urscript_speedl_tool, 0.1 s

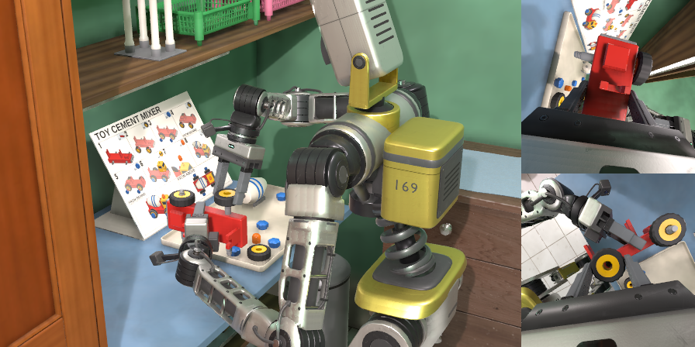R -79 685 1528, -25 94 -22, -68 -1 74, 57. L -143 765 1558, 1 0 100, 0 -100 0, 70. Base. Camera 913, -1 38 92, 100 1 0

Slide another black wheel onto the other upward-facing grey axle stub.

speedl(in_tool([-0.008, -0.001, 0.033, 0.00, 0.00, 0.00]), a=5) # right
rq_move(147) # right
speedl(in_tool([0.000, 0.000, 0.000, 0.00, 0.00, 0.00]), a=5) # left
rq_move(117) # left
set_base([0.000, 0.000, 0.00])
